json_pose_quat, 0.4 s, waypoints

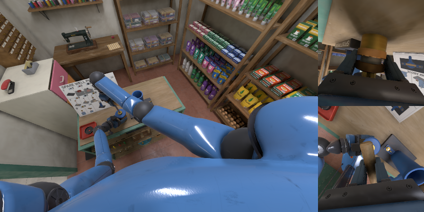R 577 195 282, 0 0 -100, 86 -51 0, 25. L 574 196 63, 60 -62 -50, 71 70 0, 67. Base. Camera 97 -16 901, 51 -13 -85, -24 -97 0
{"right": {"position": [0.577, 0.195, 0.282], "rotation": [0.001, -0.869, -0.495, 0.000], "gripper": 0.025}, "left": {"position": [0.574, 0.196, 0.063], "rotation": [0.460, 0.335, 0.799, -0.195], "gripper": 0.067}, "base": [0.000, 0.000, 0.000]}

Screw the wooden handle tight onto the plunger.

{"right": {"position": [0.577, 0.196, 0.282], "rotation": [0.001, -0.906, -0.423, 0.000], "gripper": 0.000}, "left": {"rotation": [0.460, 0.334, 0.800, -0.194], "gripper": 0.058}}
